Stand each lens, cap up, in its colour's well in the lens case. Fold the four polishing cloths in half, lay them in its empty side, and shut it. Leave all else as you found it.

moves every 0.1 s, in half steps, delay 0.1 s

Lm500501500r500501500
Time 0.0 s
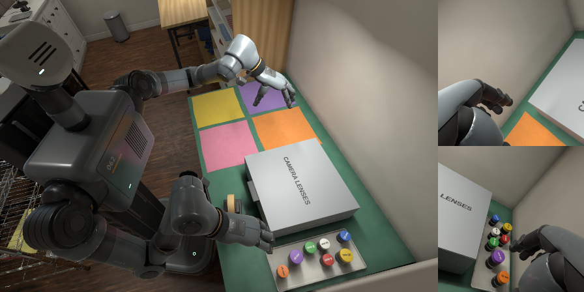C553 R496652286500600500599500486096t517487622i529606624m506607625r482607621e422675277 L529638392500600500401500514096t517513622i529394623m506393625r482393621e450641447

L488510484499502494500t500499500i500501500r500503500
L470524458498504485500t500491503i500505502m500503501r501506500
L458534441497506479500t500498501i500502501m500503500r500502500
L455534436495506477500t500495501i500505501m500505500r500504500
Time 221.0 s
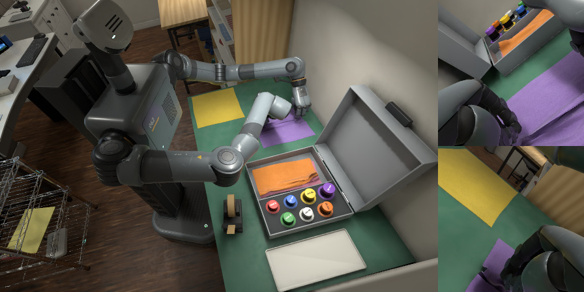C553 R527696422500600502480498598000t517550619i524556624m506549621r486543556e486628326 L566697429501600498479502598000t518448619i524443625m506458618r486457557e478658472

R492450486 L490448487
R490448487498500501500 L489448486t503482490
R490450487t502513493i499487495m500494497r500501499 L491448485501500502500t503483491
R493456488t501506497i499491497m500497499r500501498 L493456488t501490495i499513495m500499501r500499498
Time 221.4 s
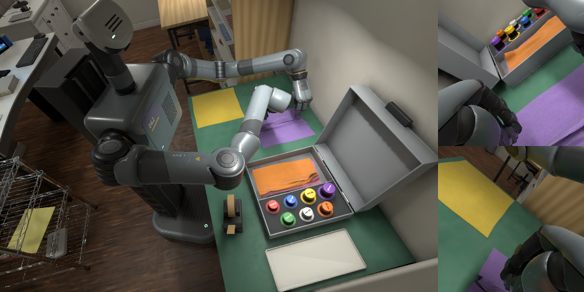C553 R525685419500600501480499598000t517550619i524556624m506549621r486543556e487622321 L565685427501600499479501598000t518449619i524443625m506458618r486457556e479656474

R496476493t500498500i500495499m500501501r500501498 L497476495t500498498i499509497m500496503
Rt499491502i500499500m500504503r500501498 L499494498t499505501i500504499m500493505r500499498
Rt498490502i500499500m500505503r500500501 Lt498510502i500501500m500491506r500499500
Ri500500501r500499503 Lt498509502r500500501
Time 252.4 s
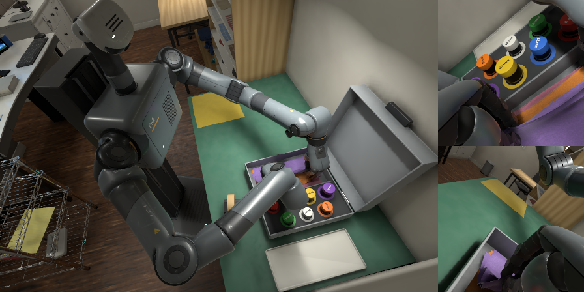C553 R520693345495598519479480596000t517544621i524557624m506554623r486543557e459628269 L561693354495598520478480596000t517457621i524444625m506447623r486457556e498652431

R501516490504500500500 L501514490m500512493
R499510494 L501510495
R499504498
hold
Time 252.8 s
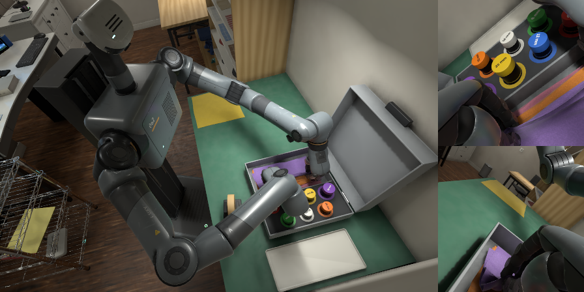C553 R520696344495597522479477595000t517544621i524557624m506554623r486543557e458630269 L561696352495597522479478595000t517457621i524444625m506447623r486457556e498651428

R498500501
hold
hold
hold
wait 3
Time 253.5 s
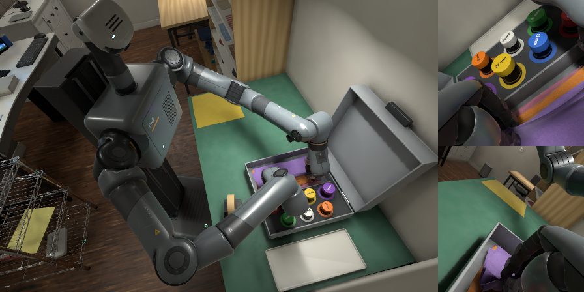C553 R520696344495597522479478595000t517544621i524557624m506554623r486543557e458630269 L561696352495598522479478595000t517457621i524444625m506447623r486457556e498651428

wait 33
Rt504522489i499485494m500490495 Lt503477489i499516493m500510494r500500501
R500498500t502511496i499492497m500496498r500498504 L500498500t502489496i499509496m500504498r500502504
Rt500497501i500499500m500502501r500499505 Lt500503501i500500499m500497501r500501505
Rt500492503i500502501m500504502r500497508 Lt500508503i500497500m500495502r500503507
Rt500490502m500505502r500498507 Lt499509503m500494502r500502507
Rt500492502i500502500r500499505 Lt499508502m500496501r500501505
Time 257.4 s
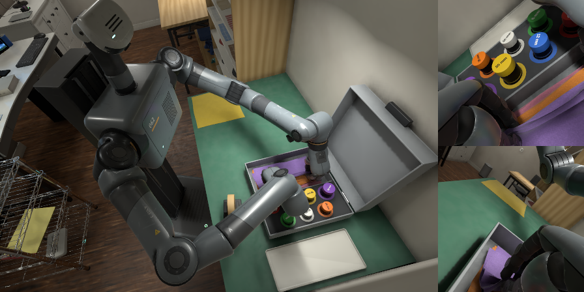C553 R520696344495597522479478595000t517541622i524557624m506556624r487541562e458630269 L561696352495598522478478595000t517459622i524443624m506445624r487459561e498651428

Rt500493501i500504500m500505501 Lt500506500i500496500m500495500
Rt500497500m500503500 Lr500499501
R500498500 L500498500
hold
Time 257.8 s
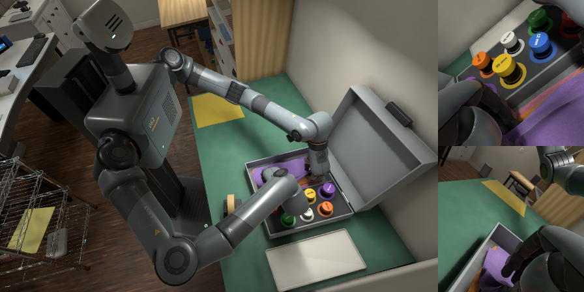C553 R520696344495597522479478595013t517532624i525561625m506562625r487540567e458630269 L561696352495598522478478595013t517468624i525439625m506438625r487460566e498651428

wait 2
R501498497t500497500i500503500m500503500 L499500498t500502500i500497500m500498500
R500496496497500499500 L500496496497500499500
R500494496495500499500t500495500i500505500m500505500 L501494495t500504500i500495500m500495500
R500494496 L501494495497500499500
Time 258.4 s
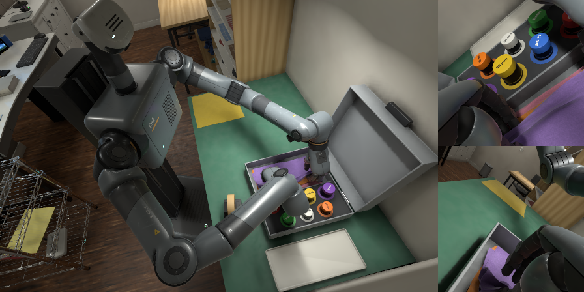C553 R520695343495598521479478595018t517530624i525564625m506564625r487540567e458630269 L561695352495598521478479595017t517470623i525436625m506436625r487460567e498651428

R501496497497500499500 L500496496496500500500t500503500
L499498498497500499500
R500500500
hold
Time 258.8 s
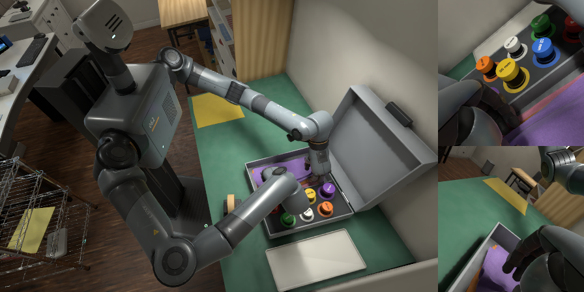C553 R521694342496598519479481596024t517526624i525567625m506567625r487540567e458629268 L561694351496598519478481596024t517473623i525433625m506433625r487460567e498651428

hold
R501484495495500499500 L500482500495500499500
R501466490489500497500t500498500i500502500m500502500e503466493 L500462500489500497500t500502500i500498500m500498500
R500444500485500498500 L497444507485502498500
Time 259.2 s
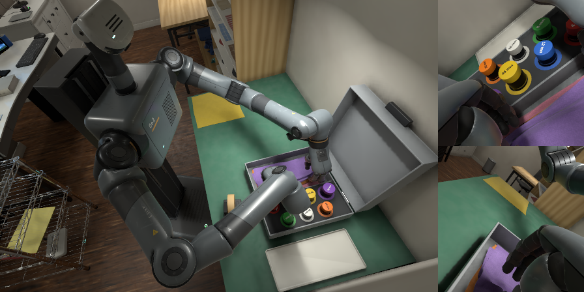C553 R521692341497599516479484596024t517526624i525567625m506567625r487540567e458628268 L561692350497599516478484596024t517474623i525433625m506433625r487460567e498652429

R496434509485502498500 L496438512484504496500
R498456508489502497500 L498458508489502497500
R499486503 L499486503
hold
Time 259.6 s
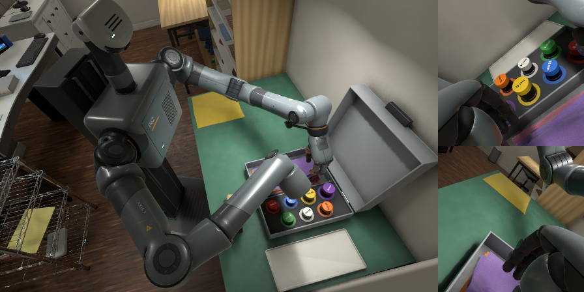C553 R520681342499600506479493598028t517525624i526569625m506569625r487540567e458619267 L561681352499600506479494598028t517475623i526431625m506431625r487460567e498652434

hold
R492488521497506499500t500499500i500501500m500501500 L479484531493514500500t500502500i500498500m500498500
R483476545493514500500t500498500i500502500m500502500 L458468563487526498500t500503500
R477474558490516499500 L451470569489528497500t500504500i500497500m500497500
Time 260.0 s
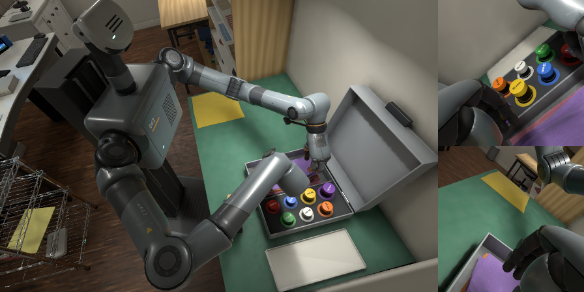C553 R520680345499600505483495598029t517524624i526569625m506569625r487540567e458619267 L558679356499600503486497599030t517476623i526430625m506430625r487460567e497653437

R476480561492516498500t500498500i500502500m500502500 L452482559496526500500
R474486562496518498500t500497500i500502500m500502500e512478509 L454494548501524502500t500503500i500497500m500497500
R470492567500522500500e513486511 L457498545501522502500
R467496573500522500500t500497500i500503500m500503500e516492511 L455500546501522502500t500504500i500496500m500497500
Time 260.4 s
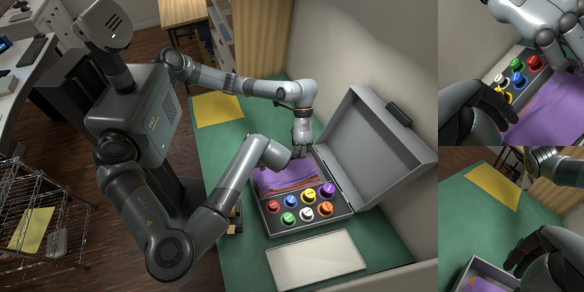C553 R514676358500600500497500600034t517522623i526572625m506572625r487540567e460614268 L548676368501600500505500600036t517480623i526427625m506427625r487460567e492657450

R464498580500522500500m500502500 L453500550501524502500t500502500i500498500e480506540
R464498580500522500500t500497500i500503500m500503500e525502522 L454500548501524502500t500504500i500496500m500496500e488496523
R463500578502522499500 L455500546501524502500t500502500i500498500m500498500e477500535
R464504576502524499500t500496500i500503500m500504500 L454502544501524502500t500504500i500496500m500496500
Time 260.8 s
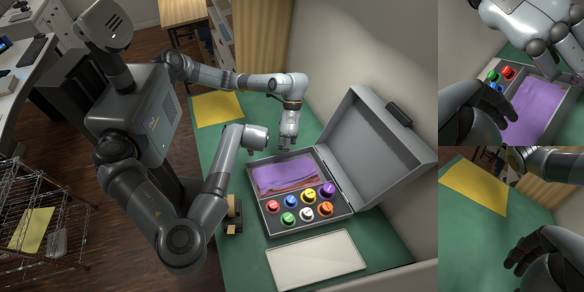C553 R506676376500600499514501599040t516519623i526575625m506575625r487540567e465613272 L538676378501600500522500597043t516483623i526423625m506423625r487460567e487658458

R466500579502524499500t500498500i500502500m500502500 L455500546501522502500t500502500i500498500m500498500
R464500580500522500500t500496500i500504500m500504500 L453500547501522502500t500504500i500497500m500496500
R464500580500522500500t500498500i500502500m500501500 L453500547501524502500t500502500m500498500
R464500580502524499500t500496500i500504500m500504500 L455500546499524503500t500504500i500496500m500497500
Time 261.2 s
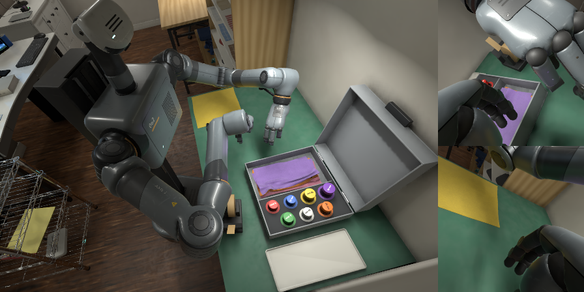C553 R500676391500600499529501596045t516516623i526577625m506578625r487540567e473618281 L529676387501600500537500593049t516486623i526421625m506420625r487460567e482659466

R465502577502524499500t500498500i500502500m500501500 L459500544499522503500e476490538
R465502577500522500500t500496500i500504500m500504500 L474500527500514500500i500498500m500498500e487486529
R469500572500520500500
R480500545502512499500
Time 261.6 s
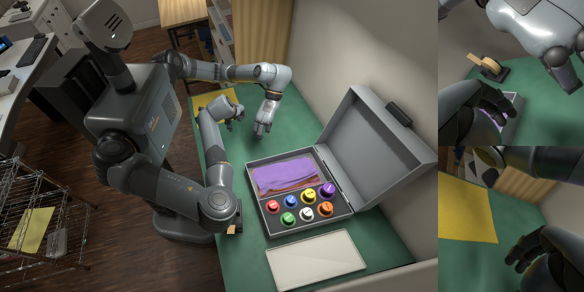C553 R491676411500600499547501588053t516512624i527582625m506581625r487540567e480626296 L521676396501600499550500586055t516489623i527417625m506417625r487460567e477658473

R494500513502504499500 L499500498501500502500
hold
R499500498500500500500
hold
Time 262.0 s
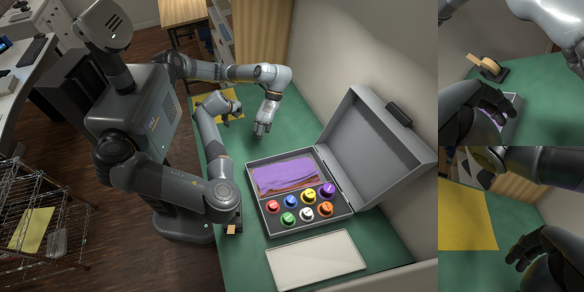C553 R490676414500600500550500587056t516511623i527583625m506583625r487540567e482629302 L521676395500600500550500586056t516489623i527417625m506417625r487460567e477658473

R500500500
B500500506
B500500517
B500500531
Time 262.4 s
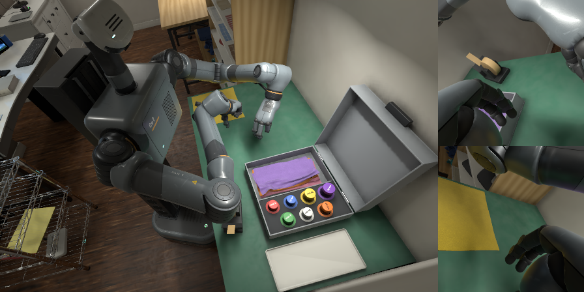C553 R489676415500600500549500587056t516511623i527583625m506583625r487540567e482629302 L521676396500600500549500587056t516489623i527417625m506417625r487460567e477658474

L500500504 B500500543
B500500552
R499500503 L499500503 B500500560
L498500501 B500500567
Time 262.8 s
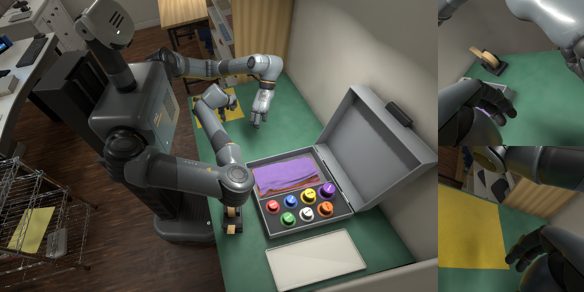C553 R485676425500600500539500592056t516511623i527583625m506583625r487540567e491629312 L518676410500600500539500592056t516489623i527417625m506417625r487460567e466658482

R498498501 B500500572
B500500575
B500500576
B500500575
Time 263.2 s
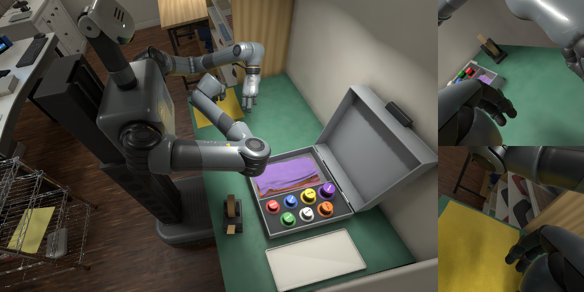C553 R472676443500600500515500599056t516511623i527583625m506583625r487540567e505629333 L508676437500600500516500599056t516489623i527417625m506417625r487460567e443658493

B500500573
B500500568
B500500562
B500500552
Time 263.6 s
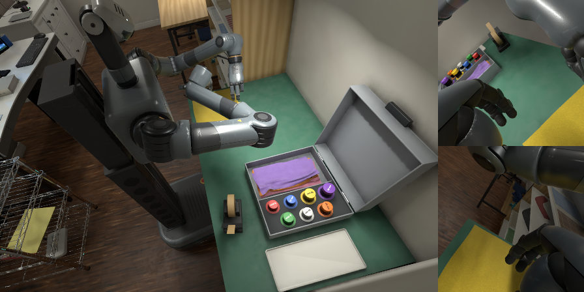C553 R458676457500600500494500600056t516511623i527583625m506583625r487540567e513628356 L494676458500600500494500600056t516489623i527417625m506417625r487460567e417658498

B500500543
B500500532
R502500499 B500500520
B500500509
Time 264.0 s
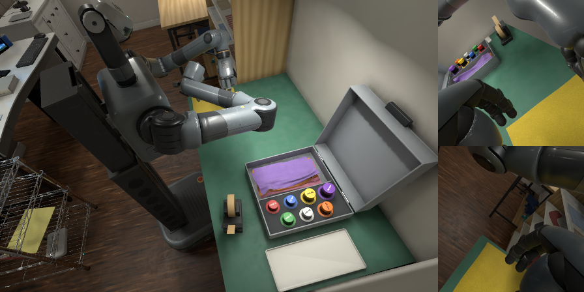C553 R448676462500600500482500598056t516511623i527583625m506583625r487540567e516628372 L484676469500600500482500598056t516489623i527417625m506417625r487460567e401658499

R503500498 L502500496
hold
hold
hold
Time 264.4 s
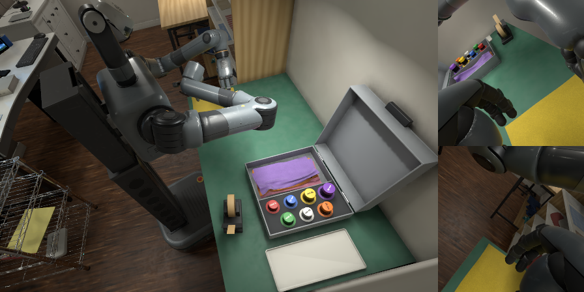C553 R448676463500600500481500598056t516511623i527583625m506583625r487540567e516628373 L484676469500600500481500598056t516489623i527417625m506417625r487460567e400658499

hold
R501524502 L505524504
R500548504t501499500i500501500m500501500 L509546506t500501500i500499500m500499500
R501556506503498501500 L510554508497498499500
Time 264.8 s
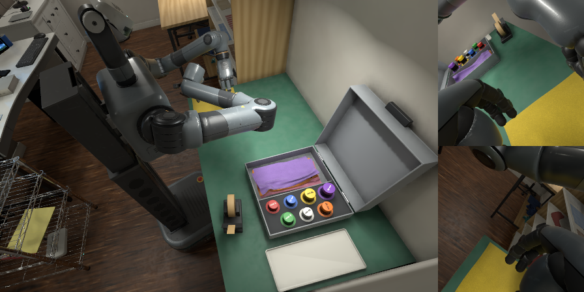C553 R448680463500600500481500598056t516511623i527583625m506583625r487540567e516630373 L484680469500600500481500598056t516489623i527417625m506417625r487460567e400658499

R501554506 L509554511
R501554506t500499500 L508554509
R500550504502498499500 L509548506500498500500
R499530503 L506530506
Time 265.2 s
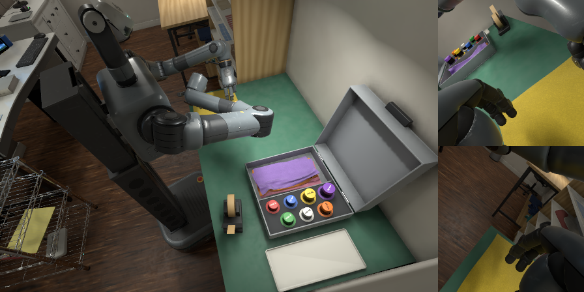C553 R448692464500600501480499598057t517510624i527584625m506584625r487540567e514637372 L486692471500600499480501598057t516490623i527416625m506416625r487460567e399661496

R500510500
L499500498
hold
hold
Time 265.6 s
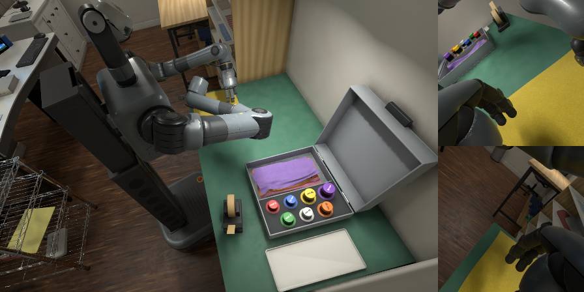C553 R448694465500600502479499598058t517510624i527584625m506584625r487540567e513639372 L487694472500600499479501598057t516490623i527416625m506416625r487460567e399662496

hold
R501510502 L500510500
R499522503 L500522500
R498526501 L500526500
R500524500 L500524500
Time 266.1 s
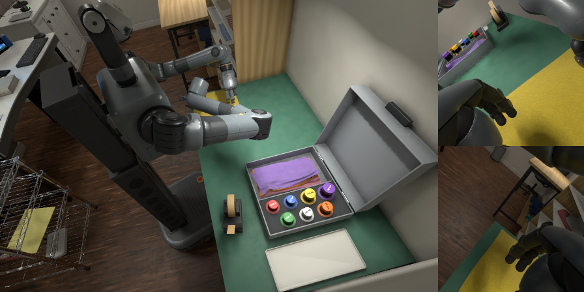C553 R448697465500600501479499598058t517510624i527584625m506584625r487540567e513640372 L487697472500600499479501598057t516490623i527416625m506416625r487460567e398662495

R501524502e497508499 L502524499
R500524500e496508500 L500524500
R500518500e496508498 L500518500
R500512500e497506499 L500512500
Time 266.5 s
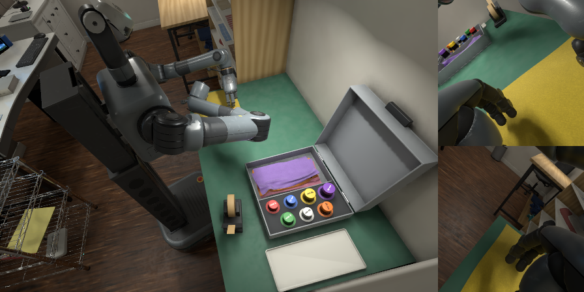C553 R448701465500600502479499598058t517510624i527584625m506584625r487540567e512643372 L487701472500600498479501598057t516490623i527416625m506416625r487460567e398663494

R500508500 L500508500
R500506500 L500506500
R500506500
hold
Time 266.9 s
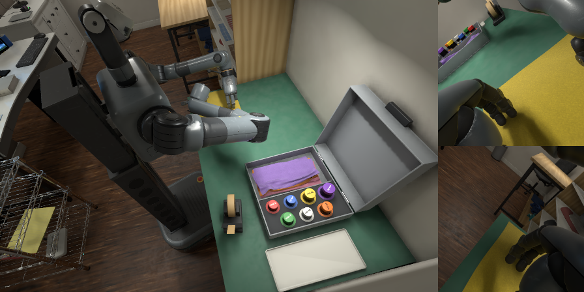C553 R448704465500600502479499598058t517509623i527584625m506584625r487540567e511643371 L487704472500600499479501598057t516490623i527416625m506416625r487460567e398664494

L500502500t501501500
Rm500501500
hold
L500504500m500499500
R500508500t500502500i500499499m500499500 L500508500t501499500m500500499
Rt500506500i500498500m500497500 Lt501494500i500502500m500502500
Rt501513499i500495499m500494499r500500497 Lt501489500i500504500m500504500r500500497
Rt501517499i500493500m500492499 Lt501486500i500506500m500506500
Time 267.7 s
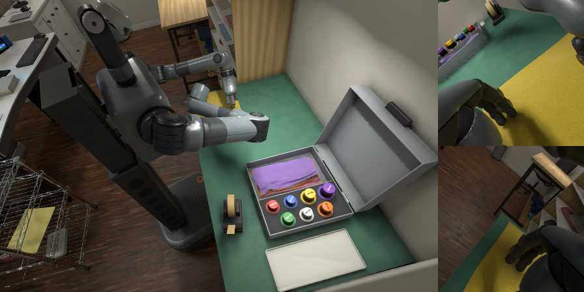C553 R448704465500600501479499598058t516509623i527583625m506583625r487540567e511643372 L487704472500600499479501598058t516491623i527417625m506417624r487460567e398664494

R502508499501500502500t502519498i499493499m500492498r500500497 Lt501484499i499508500m500507499r500500497
Rt502522498i499493500m500493499r500500497 Lt501480497i499510499m500510498r500500497
Rt502519498r500500497 L500508500497500499500i499510499m500508499r500500497
Rt502514499r500500497 Lt501490498
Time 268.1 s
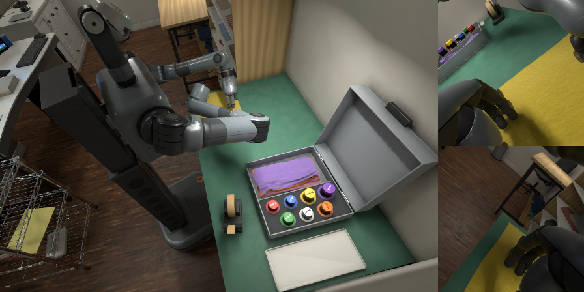C553 R448704464500600501479499598043t516515623i526575624m506574623r487540563e511643371 L487704471500600499479501598039t517478623i526421625m506424623r487459563e398664494

Rt502510499i500498500m500498501 Lt500499500r500500498
Rt501505500i500499500m500500501r500500501 L498506508t500504502i500505500m500500501r500500501
R500508504t501501500i500501500m500501501r500500504 Lt499508502i500504500m500498501r500500504
Rt501499500m500502501r500500506 Lt499511502i500503500m500497501r500500506
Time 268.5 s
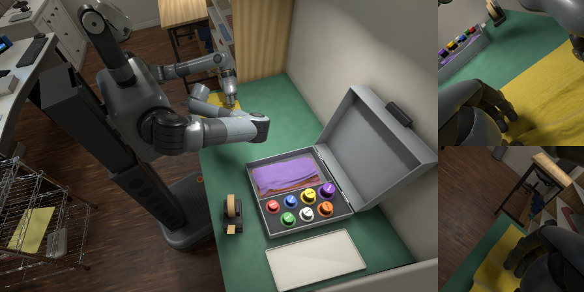C553 R448704465500600501479499598035t516521623i526572624m506572624r487540560e511643371 L487704471501600497479503598027t518470622i526423625m506429623r487459560e398664494

Rt501500500 Lt499509502i500505500m500499501
Rt501505500i500498500m500498500 Lt499510502i499505500
R501508502503500501500t502513499i500494500m500495499r500500498 Lt499506502i500503500m500502501
Rt503524495i499489498m500490497r500500497 L500508507500500500500t500504501m500501500
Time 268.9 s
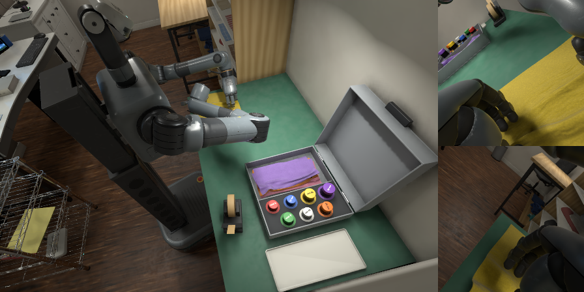C553 R448704465500600501479499598037t516519623i526573624m506573624r487540566e511643372 L487704471501600498479503598030t517472623i526425625m506427625r487459566e398664494

Rt504535489i499485496m500486495 L500508507t500494499i500505499m500505499r500500499
Rt504533488i499487496m500487495r500500497 Lt501485496i499510498m500509497r500500497
Rt502517494i499491498m500491498r500500497 Lt502476492i499514497m500513496
Rt500504500i500495500m500497501 Lt503474490i499517496m500513495r500500497
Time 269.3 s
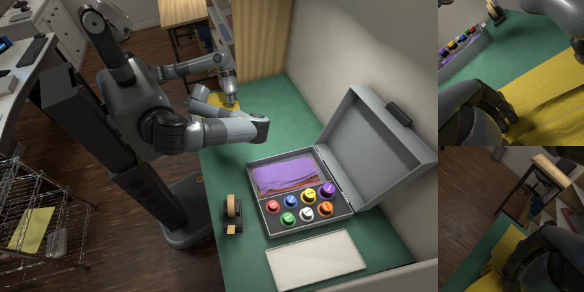C553 R448704465500600502479498598000t519547616i525560621m506559620r487540563e511644371 L487704472501600497479503598022t517468622i526427625m506432624r487459565e398664494

Rt500502501r500500497 L499506503500500500500t502482492i499517496m500510496r500500497
R502504499501502502500t500501501 Lt501492497i499511497m500507498
Rt500499502i500496500m500499501r500501497 Lt500494498i499510498m500505499r500500497
R502504499500500500500t500496502i500498500m500500501 L500504504500500500500r500500497
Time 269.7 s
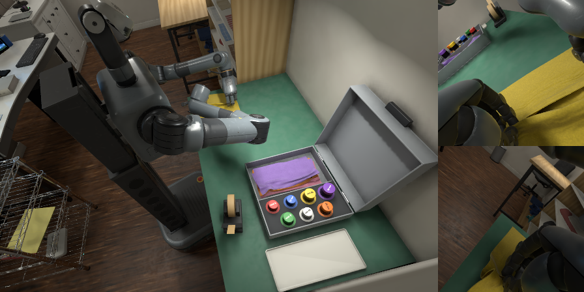C553 R448704465499600503479497598000t518546618i525559623m506557621r487540559e511645370 L487705471501600496479504598000t519450616i525437623m506442620r487459562e397664493

Rt500498501i500497500m500499501 Lt500493497i499511497m500506498
R502506499500500500500t500499501i500496500r500501499 L500506504498500501500t500493498r500499497
R502506499502500499500t500502500i500496499m500498500 Lt501490496i499513496m500507498
Rt501510496i499492497m500495498r500501500 L499506503500500500500t501487494i499515495m500509496
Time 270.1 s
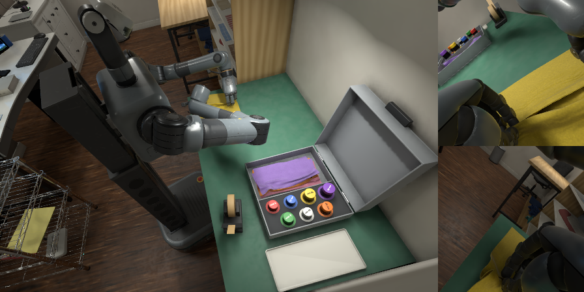C553 R448704465499600504479496598000t518544620i525558623m506556622r487541557e511645370 L487704471501600495479505598000t519450617i525437624m506443621r487459558e398664493

R501508497500500500500t501510496i499492497m500495498r500501500 Lm500509496r500499499
Rt501507497i499493498m500496499 L499506503500500500500t501488495
Rt501506498i500494498m500497499r500501499 Lt501489495i499514496m500507497
Rt501505499i500495499 Lt501490496i499513496
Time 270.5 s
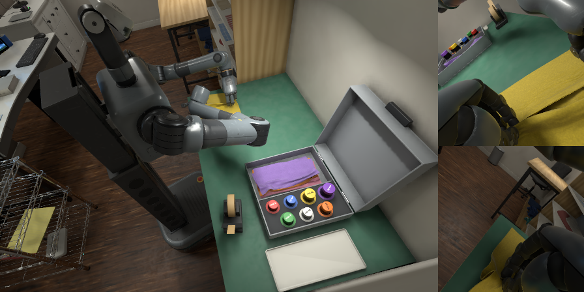C553 R448704465499600506479494598000t518545620i524557623m506555622r486543557e511646369 L487704471501600495479506598000t519450618i525437624m506444622r486458557e397664493

Rt501504499m500498499 Lt500492496m500507497
R503506498t501503499i500496499m500499500 L501506502t500492497m500506497
R502498499497500499500t500499500i500498499m500500501r500499502 L501498502503500501500t499498499i499510497m500504498r500500502
R502492499496500500500t499493502i500501500m500504501r500497506 L501490502505500501500t498510503i500504499m500498501r500502506
R502488499t499486503i501507501m500509502r500498506 L502486499505502501500t498519505i500499500m500493502r500501507
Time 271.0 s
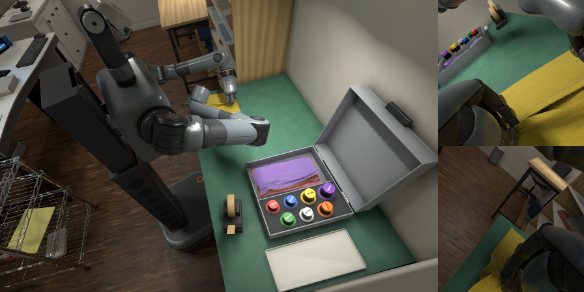C553 R448704465499600505479495598000t518544621i524557624m506555623r486543557e511645369 L487704472501600495479505598000t519450618i525437624m506444622r486458557e397664493

R502486499500502500500t499489502i500505501m500506501r500498507 L500486496504502500500t497519505i500499500r500500507
R502486499502504499500t500488502i501509501m500509501r500500506 L500488496504502500500t499519504i501492501m500489502r500501505
R501488497503504501500t500496500i500502500m500502500 L501490497505502501500t499507501i500498500m500496500
R500486493505504501500t500493500i501507500m500507500r500500502 L503486489508504502500t500507500i501494500m500493500
